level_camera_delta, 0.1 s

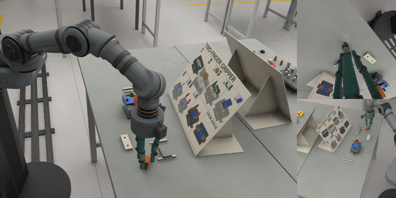R 28 732 695, 1 100 -1, -98 0 -21, 38. Base. Camera 777, 3 57 82, 100 -6 0

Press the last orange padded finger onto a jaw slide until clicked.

R501508500500499500500 B500500500
